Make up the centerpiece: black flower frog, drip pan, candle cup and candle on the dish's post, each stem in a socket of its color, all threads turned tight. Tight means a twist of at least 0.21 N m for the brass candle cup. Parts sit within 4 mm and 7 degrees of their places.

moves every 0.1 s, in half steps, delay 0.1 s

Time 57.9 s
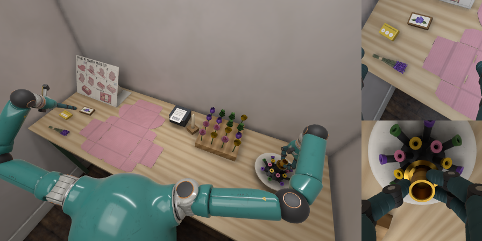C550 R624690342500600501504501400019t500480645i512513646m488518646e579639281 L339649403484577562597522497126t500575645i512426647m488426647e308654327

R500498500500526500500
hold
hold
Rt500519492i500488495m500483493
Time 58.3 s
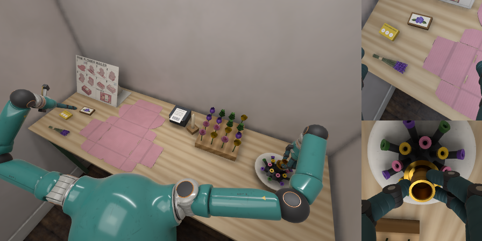C550 R624690341499600500473500404019t500480645i512513646m488518646e579638282 L339649403484576562597522497126t500575645i512426647m488426647e308654327

R500498500t500506498i500496499m500494498
Rt500499500i500501500m500501500
R500498500500492500500t500498500i500502500m500502500
R500500500500450500500t500497500i500503500m500503500
R499502502500406500500t500497500i500504500m500504500
R499502502501386498500t500495500i500509500m500505500e504508501
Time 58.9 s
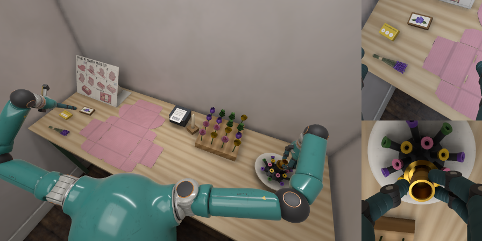C550 R624689342500600500487500401025t500477645i512516646m488521646e579638282 L339649403484576562597522497126t500575645i512426647m488426647e308654327

R499500502503380499500t500497500m500503500
R499500502502380501500t500499500
R499500502500380500500i500503500
R499500502500380500500
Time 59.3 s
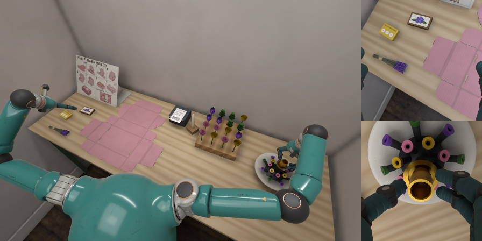C550 R623690342499600501575501434035t500473645i512525646m488525646e579639282 L339649403484577562597522497126t500575645i512426647m488426647e308654327

R497500501500380500500
R498500499501382498500e502508497
R498500499503380499500
R498500499502380501500
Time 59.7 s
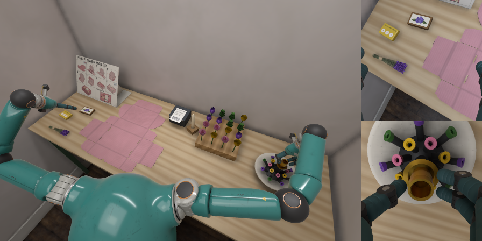C550 R623690342500600500600500504035t500473645i512526646m488525646e579640281 L339650403484577562597522497126t500575645i512426647m488426647e308654327

R498500499500380500500
R500500500500380500500
R498500499500380500500
R498500499500380500500e502508497
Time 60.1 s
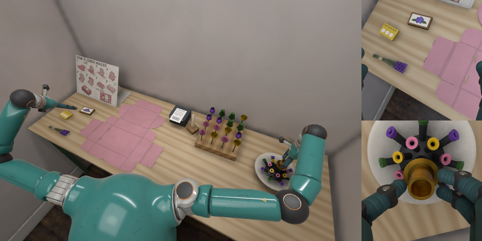C550 R623690342500600500560500580035t500473645i512526646m488525646e579640281 L339649403484576562597522497126t500575645i512426647m488426647e308654327

R499500497503380499500
R501500498502380501500
R502502497500380500500
R500500500501382498500
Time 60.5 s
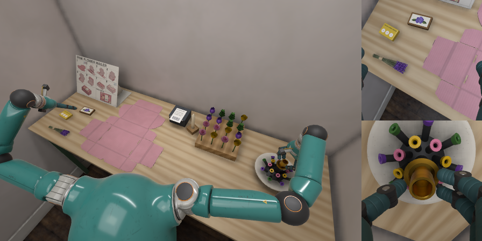C550 R623690341499600501475499597035t500473645i512526646m488525646e580641280 L339649403484576562597522497126t500575645i512426647m488426647e308654327

R501500498501380498500e501508498
R501500498500380500500
R503500499500380500500
R502500501500380500500
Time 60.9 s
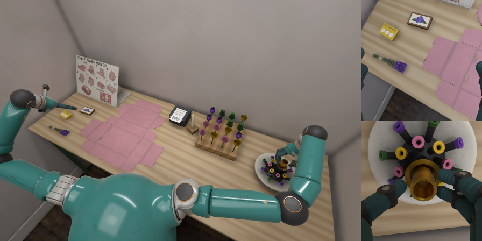C550 R623690341500600500410500543035t500473645i512526646m488525646e580642280 L339650403484577562598522497126t500575645i512426647m488426647e308654327

R502500501500382500500
R502500501502380501500
R502500501503388499500e503508499
R500500500501428498500
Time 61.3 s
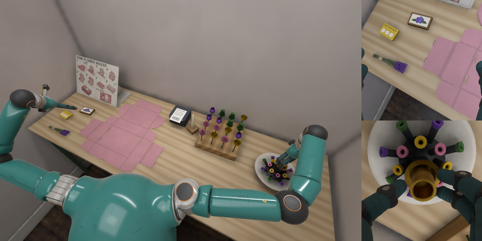C550 R623690341499600500415500448035t500473645i512526646m488525646e580642281 L339649403484576562597522497126t500575645i512426647m488426647e308654327

R500500500
R500500500500496500500
R500500500
hold
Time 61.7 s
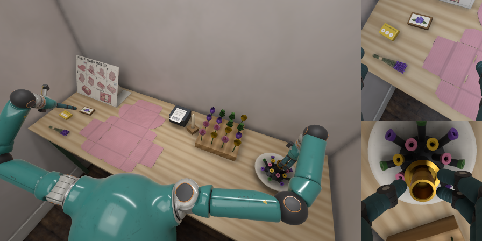C550 R623690341500600501428500431035t500473645i512526646m488525646e580643281 L339649403484577562597522497126t500575645i512426647m488426647e308654327

Rt500504500i500496500m500497500
R501498503499500502500t500505500i500495500m500496500
R501496503t500505500
R501496503t500505500i500495500m500496500
Rt500505500i500495500m500496500
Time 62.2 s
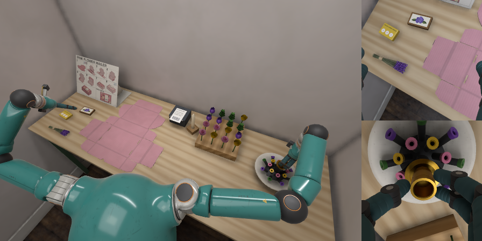C550 R623689342499600500428500431026t500478645i512521646m488522646e580643282 L339649403484577562597522497126t500575645i512426647m488426647e308654327

Rt500502500m500501500
R500500500500508500500i500499500m500499500
R500500500498550499500t500511496i500493497m500491497
R500500500498592499500t500520491i500486494m500484494
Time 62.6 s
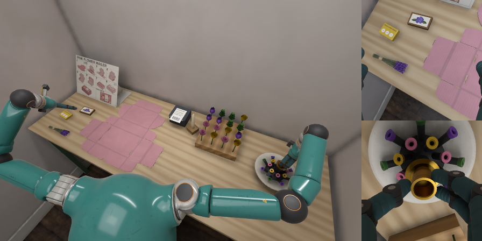C550 R624689342499600500423500436024t500480646i512519647m488522647e580643282 L339649403484577562597522497126t500575645i512426647m488426647e308654327

R500500500500614500500t500518492i500487495
R500498500500620500500t500518493i500487496m500484495
R500498500498620499500t500520491i500485494m500482494e499502497
R500498500498620499500t500522490i500483493m500480493
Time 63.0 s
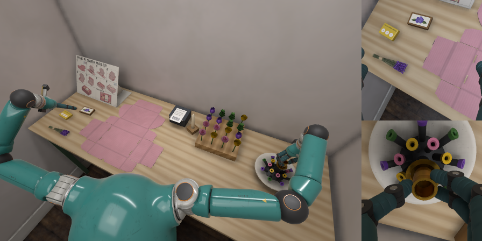C550 R623689341499600500401499514020t500483645i512518646m488521646e580642281 L339649403484576562597522497126t500575645i512426647m488426647e308654327

R502498501500620500500t500524488i500481492m500478492
R502498501500620500500
R502498501498622499500
R503498502498620499500e500502500
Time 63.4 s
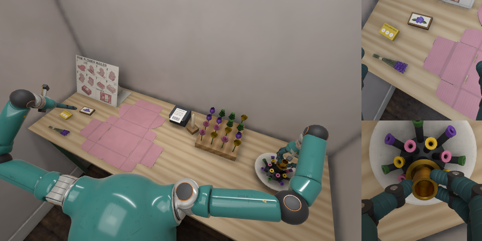C550 R623689341499600500448499585019t500483645i512517646m488521646e580641281 L339649403484576562598522497126t500575645i512426647m488426647e308654327

R503498502499620497500
R504498501499620497500
R504498501498622499500
R506498502498622499500
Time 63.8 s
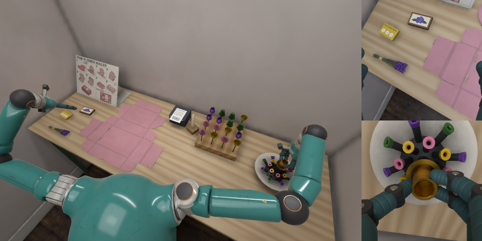C550 R622689341499600500532500595019t500483645i512517646m488520646e579641281 L339649403484577562598522497126t500575645i512426647m488426647e308654327

R506498499498620499500e502502504
R506498499498622499500
R507498497498622499500
R505498496498622499500
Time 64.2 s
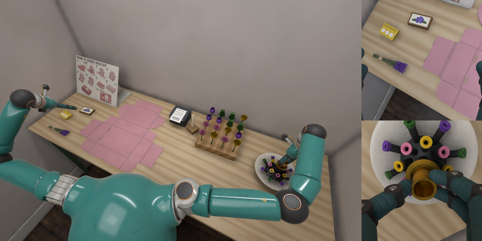C550 R622689342499600500594501535019t500482645i512516646m488520646e579641281 L339650403484577562598522497126t500575645i512426647m488426647e308654327

R505498496498622499500
R505498496498620499500
R503498495498620499500e502502501
R503498495498622499500
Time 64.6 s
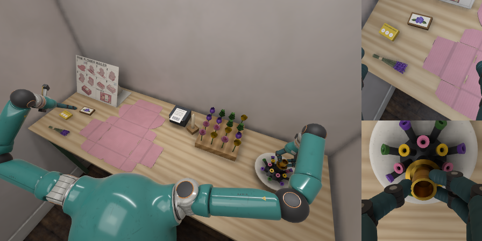C550 R623689342500600500587500450019t500482645i512516646m488520646e579639282 L339649403484577562597522497126t500575645i512426647m488426647e308654327

R503498495499622502500
R502498494500622500500
R501498496498620499500
R501498496497612501500
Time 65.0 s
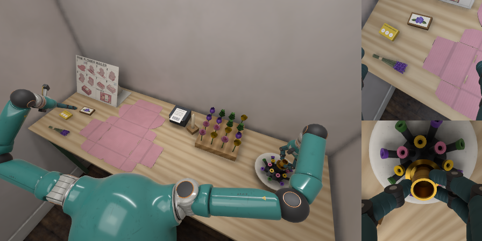C550 R623690342500600501516501401019t500482645i512516646m488520646e579639282 L339649403484577562597522497126t500575645i512426647m488426647e308654327

R499498497499572502500e502504501
R499498497500528500500
hold
hold
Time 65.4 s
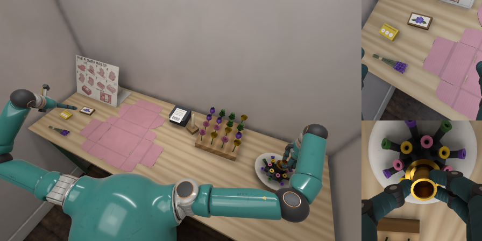C550 R623690342499600500473500404019t500482645i512516646m488520646e579639282 L339649403484577562597522497126t500575645i512426647m488426647e308654327

R498496499t500519492i500487496m500484495
Rt500507498i500496499m500494499
R498496499t500499500i500501500m500501500
R498496499500492500500t500498500i500502500m500502500
R498498499500452500500t500498499i500503499m500503499
R497500501502406501500t500497499i500504499m500504499
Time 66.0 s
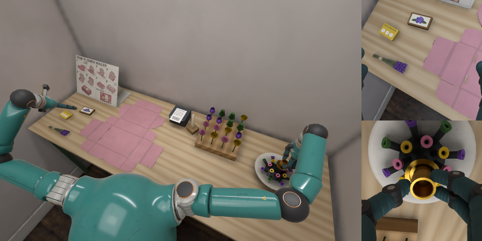C550 R623689342499600500479500402025t500479646i512519646m488522647e579639282 L339649403484576562597522497126t500575645i512426647m488426647e308654327

R497502501502384501500t500495500i500506500m500504500
R498502499500382500500t500495500i500505501m500502500
R499500497501380498500
R498500499502380501500t500499500e502508497
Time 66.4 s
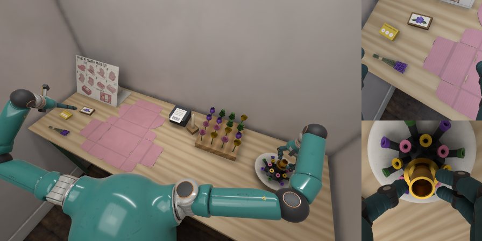C550 R623689342499600500559500419034t500474645i512524646m488525646e579639282 L339649403484576562597522497126t500575645i512426647m488426647e308654327

R498500499502380501500i500501500
R500500500502380501500
R502500497500380500500
R499500497502380501500
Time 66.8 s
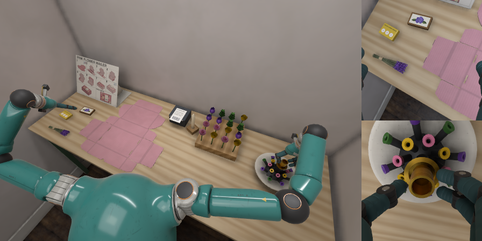C550 R623689342499600500600501494035t500473645i512525646m488525646e579640281 L339649403484576562597522497126t500575645i512426647m488426647e308654327

R499500497502380501500e502508497
R501500498502380501500
R502500501502380501500
R501502498501382498500
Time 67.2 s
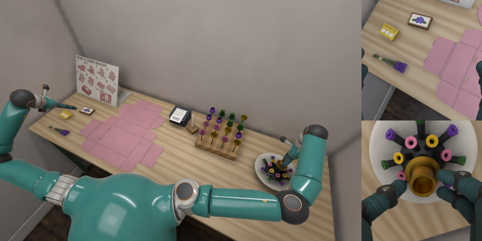C550 R623689341499600500568501574035t500473645i512525646m488525646e579641281 L339649403484576562597522497126t500575645i512426647m488426647e308654327

R501500498503380499500
R503500499502380501500
R502500501500380500500e502508504
R502500501500380500500
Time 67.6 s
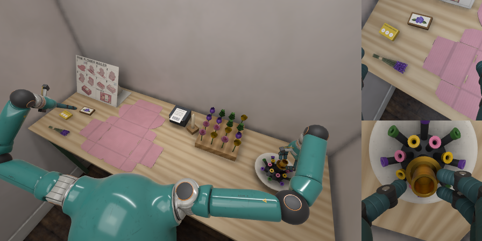C550 R623689341499600500486500599035t500473645i512525646m488525646e579640281 L339649403484576562597522497126t500575645i512426647m488426647e308654327

R502500501502380501500
R502500501502380501500
R502500501503380499500
R501500503503380499500e503504502
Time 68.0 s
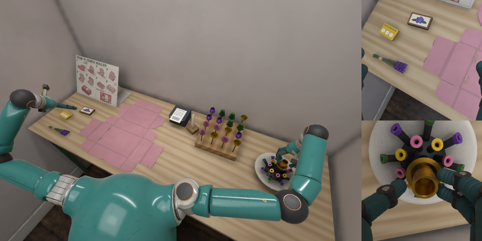C550 R624689341499600500415499552035t500473645i512525646m488525646e580641281 L339649403484576562597522497126t500575645i512426647m488426647e308654327

R499500502500380500500
R499500502500380500500
R500500500502380501500
R499500502502388501500e502508501
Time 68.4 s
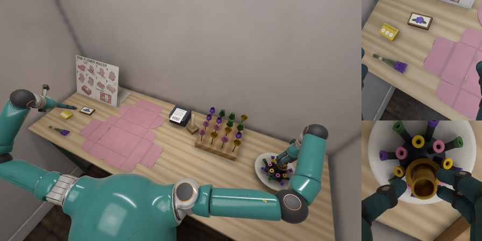C550 R623689342499600500405499467035t500473645i512525646m488525646e580642282 L339649403484576562597522497126t500575645i512426647m488426647e308654327

R499500502500428500500
R499500502500472500500
hold
hold
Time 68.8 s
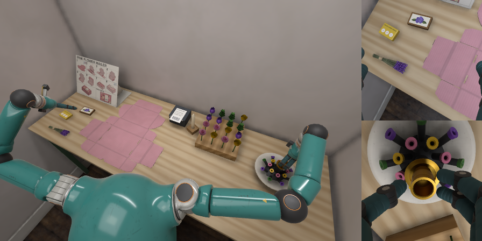C550 R623689342499600500428499431035t500473645i512525646m488525646e580643282 L339649403484577562597522497126t500575645i512426647m488426647e308654327

R502500501501502498500t500503500i500497500m500497500
Rt500504500i500496500m500496500
Rt500504500i500496500
Rt500504500i500496500m500496500
Rt500504500i500496500m500496500
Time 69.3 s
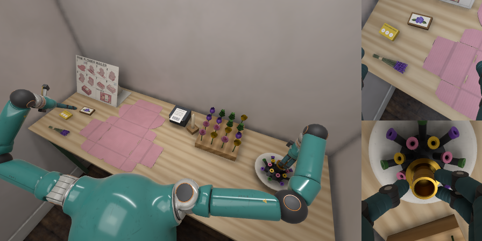C550 R624689342500600500427500431028t500477645i512522646m488523646e580643282 L339649403484576562597522497126t500575645i512426647m488426647e308654327

R500500500500508500500t500504500i500496500m500501500
R500500500500548500500t500504500i500501500
R502500501500594500500t500504499i500497499m500496499
R501500498500616500500t500513495i500489496m500488497
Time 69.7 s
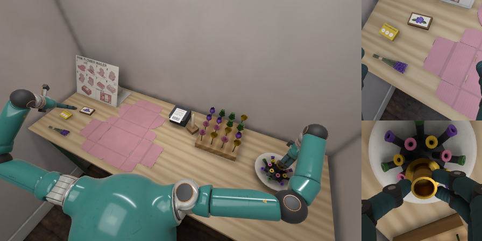C550 R623689342500600500418500442024t500480645i512520647m488523646e580643282 L339649403484576562597522497126t500575645i512426647m488426647e308654327

R501500498500620500500t500513494i500486495m500487496
R501500498500620500500t500515494i500485495m500487496e501502498
R501498498500620500500t500517492i500484494m500486495
R503498499500620500500t500519491i500482493m500484494
